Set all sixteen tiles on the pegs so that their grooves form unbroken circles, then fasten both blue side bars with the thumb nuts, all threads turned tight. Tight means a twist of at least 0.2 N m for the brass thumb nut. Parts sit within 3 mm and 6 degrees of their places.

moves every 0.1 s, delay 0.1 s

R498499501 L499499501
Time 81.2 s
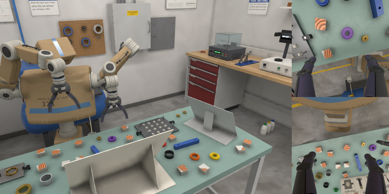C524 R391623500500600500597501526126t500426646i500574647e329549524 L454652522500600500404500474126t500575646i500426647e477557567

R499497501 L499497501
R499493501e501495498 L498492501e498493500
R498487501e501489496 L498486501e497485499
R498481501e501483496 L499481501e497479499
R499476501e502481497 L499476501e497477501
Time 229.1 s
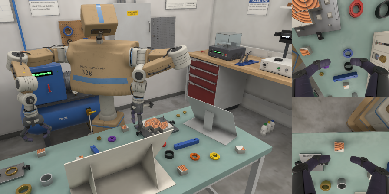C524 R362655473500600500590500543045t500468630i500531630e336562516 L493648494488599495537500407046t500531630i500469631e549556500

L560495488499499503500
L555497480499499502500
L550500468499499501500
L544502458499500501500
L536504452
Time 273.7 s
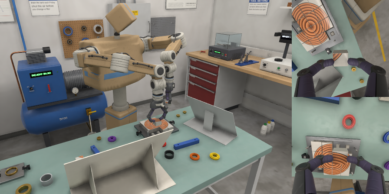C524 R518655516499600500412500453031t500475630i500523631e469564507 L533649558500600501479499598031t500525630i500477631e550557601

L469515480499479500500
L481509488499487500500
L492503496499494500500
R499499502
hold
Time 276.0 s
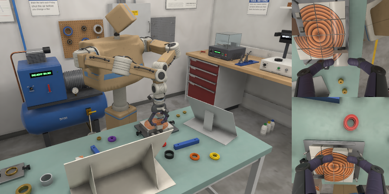C524 R519662515500600500412500452031t500475631i500523631e470569508 L523662553500600500451500587031t500525630i500477631e545568595

R499512502 L499512500
R500510503 L498510498
R500509504 L498509499
R499506503 L499507500
R498504502 L499504500
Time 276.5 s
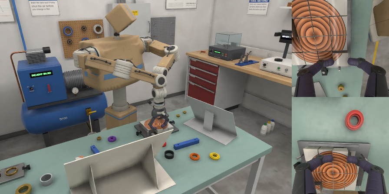C524 R519668516501600500412501452031t500475631i500523631e471573510 L522669552500600500451500587031t500525630i500477631e543573594

R498503501 L499502501
L499501501
hold
hold
R499498501i500489496 Li500511496
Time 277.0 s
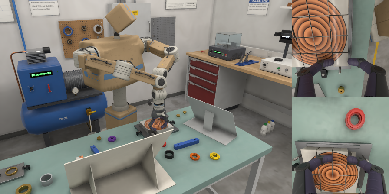C524 R519669516501600500412501452031t500475631i500523631e471574510 L522670552500600500451500587031t500525630i500477631e543574594

Rt500504498i500495498 Lt500496498i500505498
R499497501t500499500i500500499 Lt500501500i500500499
Rt500497500i500502500 L500497501t500503500i500498500
Rt500495500i500505500 Lt500505501i500495500
Rt500493500i500508500 Lt500506500i500491500
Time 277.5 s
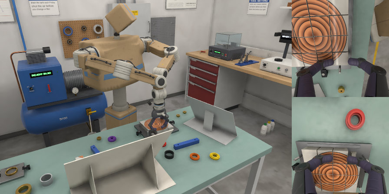C524 R519669516501600500412501452035t500472630i500525631e471574510 L522669552500600500451500587035t500528630i500476631e543573594

R498498501t500495500 Li500493500
R498493501t500498500 L499494501
R498486501 L499488502e500489498
R494477499500502501500 L499479502e502484501
R488471495500505501500 L499473501
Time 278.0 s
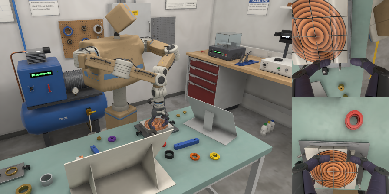C524 R519664516500600500412500453046t500468630i500531631e470570508 L522665552500600500451500587046t500532630i500469631e543569595

R471472486500512500500 L499471501
R454479477500519500500e463480458 L499474501
R445487472501524500500 L498483500
R442494471501525501500
R441498470500525501500e449498467
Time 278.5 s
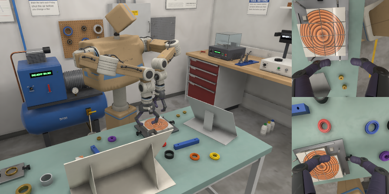C524 R496655504501600500401501485046t500468630i500531631e450563488 L522655552500600500451500587046t500532630i500469631e545563596

R441499470500526501500e448493473
R441499471501526501500e446495478
R442498471501526501500e443499482
R441500471500525501500e441503487
R443499471500525501500e443502493
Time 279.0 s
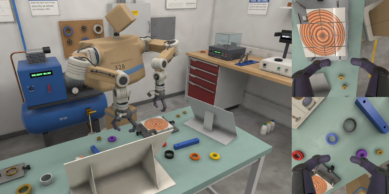C524 R466655486501600500405501532046t500468630i500531631e419561476 L522655552500600500451500587046t500532630i500469631e545563596

R443499471500525501500
R443499471500525501500
R443499471500525501500
R445498472500524501500
R445498473500524501500
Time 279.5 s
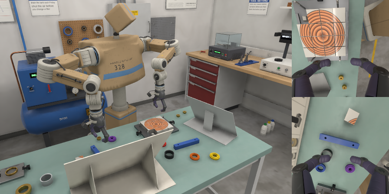C524 R435655469501600501431500572046t500468630i500531631e387564478 L522655552500600500451500587046t500532630i500469631e545563596

R450498475499522501500
R460498480499518500500
R471498486499513500500
R484498493499507501500
hold
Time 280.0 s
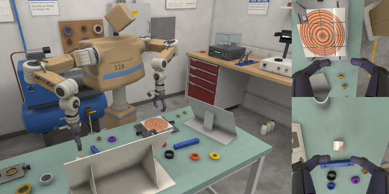C524 R416655459501600500454500589046t500468630i500531631e373567484 L522655552500600500451500587046t500532630i500469631e545563596

hold
hold
hold
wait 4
R501498501
hold
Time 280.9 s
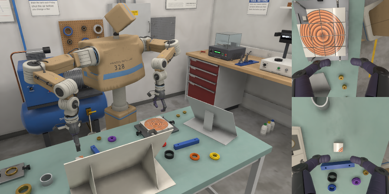C524 R416655459500600500454500589046t500468630i500531631e373567484 L522655552500600500451500587046t500532630i500469631e545563596

R501498502
hold
hold
hold
R502512499500499500500
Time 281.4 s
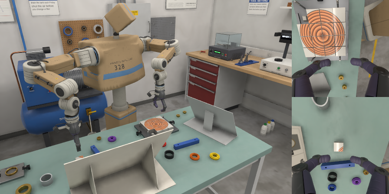C524 R417655459500600500454500589046t500468630i500531631e373567484 L522655552500600500451500587046t500532630i500469631e545563596

R503525497500498500500
R503529498
R502526500 L500499502
R500520501
R500515501
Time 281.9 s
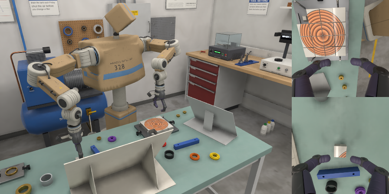C524 R418669458500600500453500588046t500468630i500531631e379569481 L522655552500600500451500587046t500532630i500469631e545563596

R500511502
R500508502
R500505502
R500503501
hold
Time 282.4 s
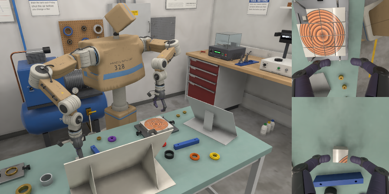C524 R418674458500600500453500588046t500468630i500531631e381571480 L522655552500600500451500587046t500532630i500469631e545563596

hold
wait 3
Rt500503500i500495500
hold
Ri500495500
Rt500506500i500495500
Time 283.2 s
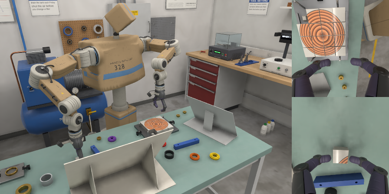C524 R418674458500600500453500588039t500471630i500527631e381571480 L522655552500600500451500587046t500532630i500469631e545563596

Ri500495500
Ri500495500
Rt500498499i500499500
Rt500501498i500496498
Ri500495498
Rt500503499i500494498
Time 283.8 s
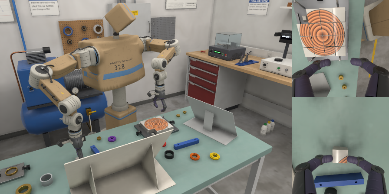C524 R418674458500600500453500588031t500474630i500523630e381571480 L522655552500600500451500587046t500532630i500469631e545563596

Rt500504499
Rt500505499i500493498
R500496502i500492497 L506498504
R499490502t500506498i500491497 L516498508500499500500
R500481502t500507497i500490496 L525499512
R501472502i500489496 L531499515500498500500
R510466507 L530499515500498500500
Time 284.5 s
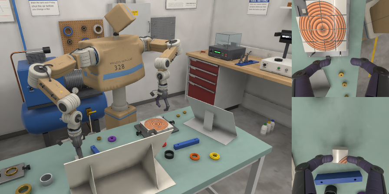C524 R418669458500600500453500588031t500475630i500522631e378569482 L530655555500600500450500587046t500532630i500469631e551563601

R524463515 L526499513500498499500
R539469523 L517499509
R549481529
R554491532e547491485
R554496533
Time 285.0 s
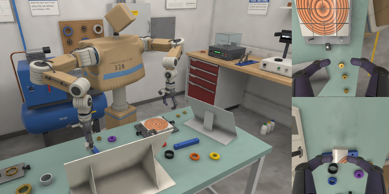C524 R436655468500600499453501588031t500475630i500522631e390565477 L539655559500600500448500586046t500532630i500469631e555563605

R552497532
R553498533
R555498533e559497499
R553498533e560491505
R554498533e560493510 L500498502
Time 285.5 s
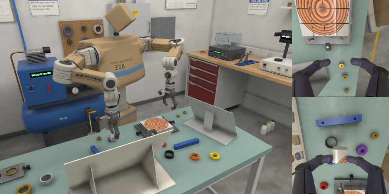C524 R465655485500600500453500588031t500475630i500522631e421562476 L539655559501600500448500586046t500532630i500469631e555563605

R553498531e558499516
R553498532
R553498532
R551499531
R549498530
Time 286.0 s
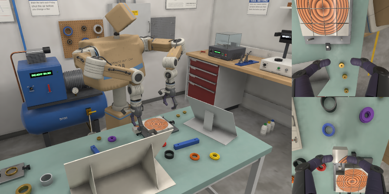C524 R493655502499600500453500588031t500475630i500522631e451563488 L539655559500600500448500586046t500532630i500469631e555562605

R542498527e539500531
R532498521500500499500e530497529 Le499498499
R519498512e519496521
R508498505
hold
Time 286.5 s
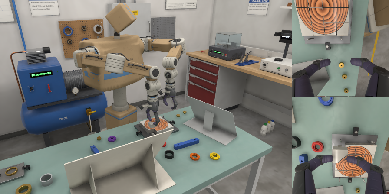C524 R511655513499600500453500588031t500475630i500522631e464562501 L539655560500600500448500586046t500532630i500469631e555561605

hold
hold
hold
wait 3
R498498501
R497499500 L498499501
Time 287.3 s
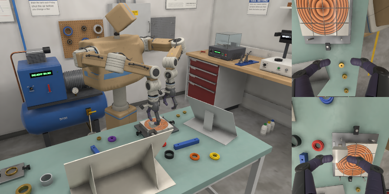C524 R511655513500600500453500588031t500475630i500522631e464562500 L539655560500600500448500586046t500532630i500469631e555562605

hold
hold
hold
R498505500
R498512499
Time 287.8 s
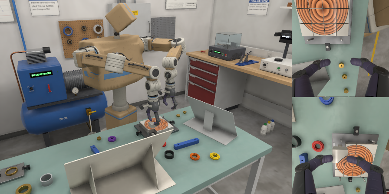C524 R511655513500600500453500588031t500475630i500522631e463563500 L539655560500600500448500586046t500532630i500469631e555562605

R497514498500499500500
R497514499
R498513499
R499513501
R499511503
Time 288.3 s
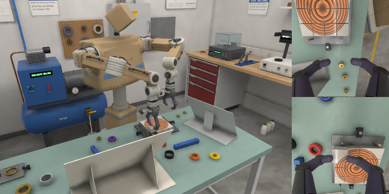C524 R510664511500600500452500588031t500475630i500522631e464568500 L539655560500600500448500586046t500532630i500469631e555562605

R500510504
R500508503
R499506502
R498504502
R499501501t500508497i500488495
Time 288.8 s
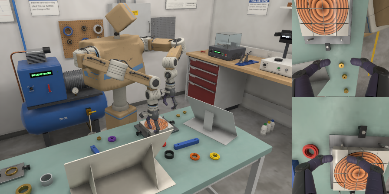C524 R510669513500600500452500588031t500475630i500522631e465572501 L539655560500600500448500586046t500532630i500469631e555562605

R499500501
hold
hold
Rt500506497i500491496 L505498507500499500500
R498497501t500502499i500497499 L511498513500498500500
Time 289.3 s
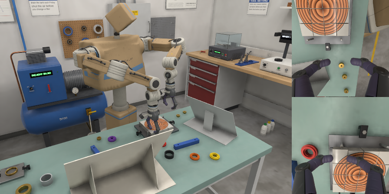C524 R510670513500600500452500588031t500475631i500522631e465572502 L539655560500600500448500585046t500532630i500469631e555562606

Rt500499500i500501500 L514499515499497501500
Rt500497500i500503500 L512499513
Rt500494501i500506500 L506499509500499500500
R499498500t500494500i500509500
R499493500i500506499
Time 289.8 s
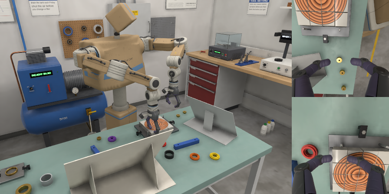C524 R510669513500600500452500588039t500470631i500526631e465572501 L545655566500600499445500584046t500532630i500469631e560562612

R498487500t500499499
R496478498500502500500
R493471494500507500500
R481471480500522500500
R469477466500537500500
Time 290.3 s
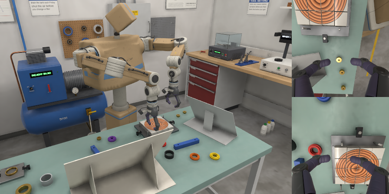C524 R509659510501600500460500591045t500468630i500531631e460565496 L545655566500600500445500584046t500532630i500469631e560562612

R463487458500544500500e464492472
R463495458501543501500e466492476
R469498466501536501500e472498483
R478498476500527500500e479501488
R488499489500514501500
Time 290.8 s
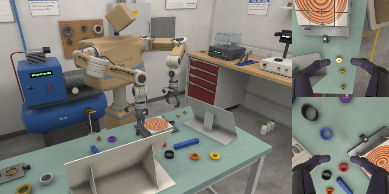C524 R492655490500600500530500595045t500468630i500531631e442562483 L545655565500600500445500584046t500532630i500469631e560562612

R496498497
hold
R500498502499500500500
hold
hold
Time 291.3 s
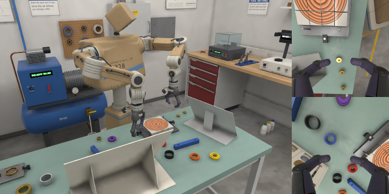C524 R490655488500600500538500593045t500468630i500531631e441562483 L545655565500600500445500584046t500532630i500469631e560561611

hold
hold
hold
R500498502
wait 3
B501500497
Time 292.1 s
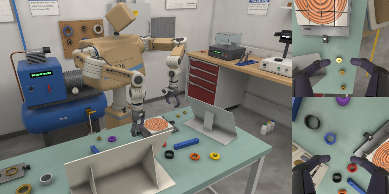C524 R490655488500600500538500593045t500468630i500531631e442562483 L545655565500600500445500584046t500532630i500469631e560561611

B504500487
R500499501 B508501474
B512502460
B515502447
B518502437
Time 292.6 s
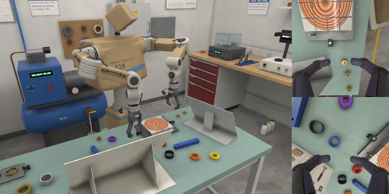C524 R483655483500600500546500589045t500468630i500531631e432562482 L544655555500600500453500588046t500532630i500469631e564561596

B520502432
B522502426
B522502425
B521502429
B521502431
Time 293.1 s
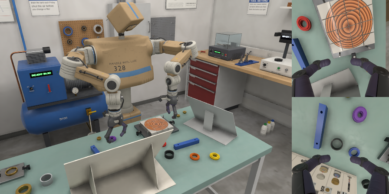C524 R456655470500600500569500572045t500468630i500531631e409562484 L535655522500600500480500598046t500532630i500469631e567561559

B518502439
B514502451
B511501463
R500498503 B507501477
hold
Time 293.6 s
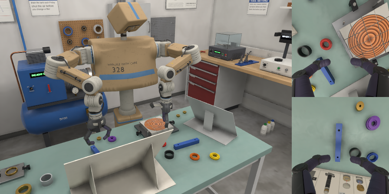C524 R440655467500600500580500560045t500468630i500531631e395562488 L526655505500600500496500600046t500532630i500469631e563561536

hold
Ri500499500 L503499501500499500500i500502499 B500500500
R499498505t500503500i500495500 L512499495500496500500t500496500i500505499
R498498507 L524499488500492500500i500505500
R499498506t500505500i500496500 L536499482500487500500t500495500i500504500
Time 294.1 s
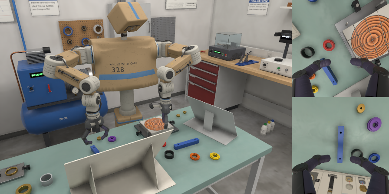C524 R438655468500600500581500559042t500470630i500528631e394562489 L529655503500600500493500600042t500530630i500472630e565562536

Rt500503499i500498499 L544499479499484500500
Rt500503500i500499500 L546499478499484500500t500498500
Rt500501499i500496499 L542498480500486500500i500504499
Rt500499500i500500501 L534498484500488499500t500501500i500501500
Rt500502499i500496499 L524498489499491499500t500498499i500504499
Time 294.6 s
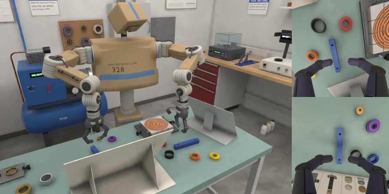C524 R439654469500600500581500559033t500474629i500524630e394562489 L552655492499600501467499594034t500526630i500476630e569563538

Rt500500501i500501501 L512498495t500499500i500499500
Li500499501
L500499501i500498501
Ri500501500
hold
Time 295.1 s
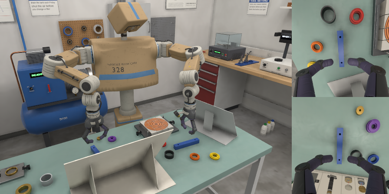C524 R438654469500600500581500559034t500474630i500525631e394562489 L557655489500600500462500592033t500525630i500475631e568564538

hold
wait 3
R499499501
hold
R499499502
hold
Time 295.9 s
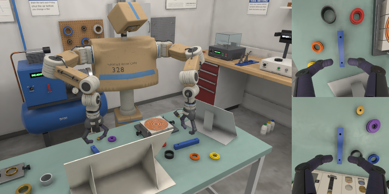C524 R438655469500600500581500559034t500474630i500525631e394562489 L556655489500600500462500592033t500525630i500475631e568564538

hold
R501513500 L500513504500499500500
R501528499499499500500 L501528505
R501532499 L502533505500499500500
R501529500 L501530504
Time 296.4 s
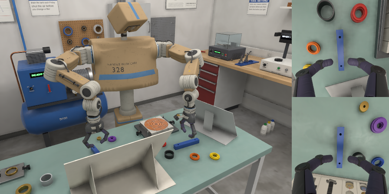C524 R439664468500600500580500560034t500474630i500525631e396568488 L557665490500600500460500592033t500525630i500475631e568570538

R500523501 L500523503e491514496
R499518502 L500517502
R500513502 L500512502
R500509502 L500510502
R500506502 L500506502
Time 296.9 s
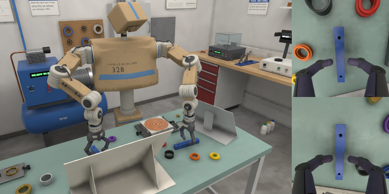C524 R439674468500600500580501560034t500474630i500525631e398575489 L557675490500600500460500592033t500525630i500475631e565576537

R500504501 L500504502
hold
hold
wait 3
Rt500506500i500495500 Lt500495500i500505500
hold
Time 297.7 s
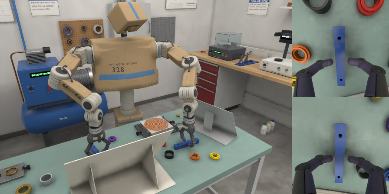C524 R439676468500600499580501560034t500474630i500525631e398576489 L557676490500600500460500592033t500525630i500475631e565577537

Ri500495500 Li500505500
Rt500502500i500495500 Lt500498500i500505500
Rt500497500i500495500 Lt500498500i500505500
Ri500495500 Lt500503500i500505500
Ri500495500 Lt500501500i500501499
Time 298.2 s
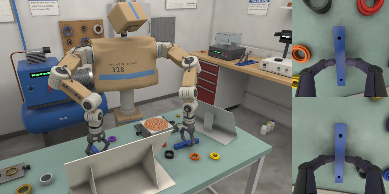C524 R439676468500600499580501560022t500478630i500517631e398576489 L557676490500600500460500592020t500520630i500482631e565577537

Ri500498500 Lt500498499i500504497
Rt500504499i500497498 Lt500494497i500508495
R499499501t500507497i500494496 Lt500493497i500510495
Rt500509496i500491494
Rt500507497i500490495 Lt500493498i500510496
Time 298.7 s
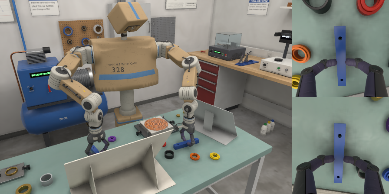C524 R439676468500600499580501560017t500480629i500514630e398576489 L557676490500600500460500592017t500519629i500485629e564577537

R500495502t500507497i500489495 L500495502
R500490502 L500489502t500493497
R500482501t500507497 L500481502i500511495
R500473501 L499472502
R504465506500492500500 L493464508500507500500
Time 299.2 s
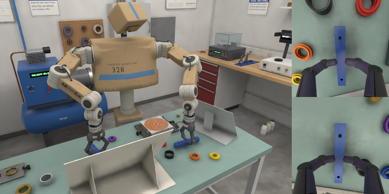C524 R439671468500600499580501560016t500480630i500514630e396572488 L557671490500600500460500592017t500519630i500485630e567572538

R511457512501478500500e504470498 L484458518500521500500
R519461519501464500500e511471499 L474463529500536500500
R524475526500453500500e521479501 L465476538501547500500
R528488529500447500500 L460488542501554500500e499482501
R527496528500446501500 L459496543501555500500e492487497
